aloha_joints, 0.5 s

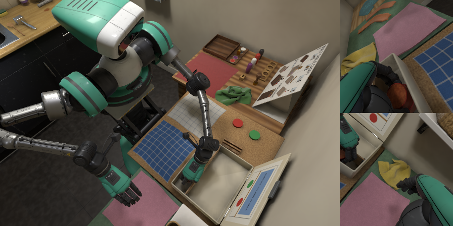R joints 53 116 -45 143 78 -48 45, 374 -326 202, -1 0 -100, 100 0 -1, 96, tips 15 -12 123, 21 106 124, 4 106 125, -13 107 122, -28 104 102. L joints 65 7 -63 69 75 -68 -42, 507 -115 41, -1 1 -100, 1 100 1, 41, tips 16 -16 125, 24 -72 125, 6 -72 125, -10 -43 56, -22 -42 51. Torso joints 232. Base. Camera 631 -310 926, -39 38 -84, 76 64 -7
[1.129, 0.119, -1.092, 1.199, 1.309, -1.191, -0.735, 0.43, 0.016, -0.016, 0.125, 0.024, -0.072, 0.125, 0.006, -0.072, 0.125, -0.010, -0.043, 0.056, -0.022, -0.042, 0.051, 0.928, 2.033, -0.787, 2.501, 1.363, -0.843, 0.784, 1.00, 0.015, -0.012, 0.123, 0.021, 0.106, 0.124, 0.004, 0.106, 0.125, -0.013, 0.107, 0.122, -0.028, 0.104, 0.102, 0.232, 0.000, 0.000, 0.000]

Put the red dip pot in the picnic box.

[1.160, 0.136, -1.070, 1.246, 1.319, -1.240, -0.696, 0.55, 0.016, -0.009, 0.125, 0.024, -0.081, 0.125, 0.006, -0.080, 0.125, -0.010, -0.042, 0.057, -0.022, -0.041, 0.052, 0.929, 2.034, -0.787, 2.502, 1.364, -0.843, 0.784, 1.00, 0.015, -0.012, 0.123, 0.021, 0.106, 0.124, 0.004, 0.106, 0.125, -0.013, 0.107, 0.122, -0.028, 0.104, 0.102, 0.232, 0.000, 0.000, 0.000]
